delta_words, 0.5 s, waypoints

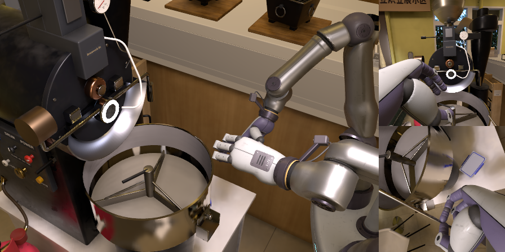R 190 848 825, -17 28 -94, -46 82 33, 0, tips 17 42 113, 24 57 113, 5 31 79, -11 28 70. L 114 608 619, -20 70 69, 89 43 -18, 40, tips 17 -23 137, 25 -79 138, 5 -80 138, -14 -80 134. Camera 1293, 0 65 76, 100 -1 0

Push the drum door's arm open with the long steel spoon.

R left 124 up 113 near 99 tipnear 27 cw 12 tipright 10 open 1t501507494i500495497m500500500r500500500 L left 42 down 34 near 36 tipaway 15 ccw 25 tipleft 8 close 1t500500500i500500500m500501500r500500500
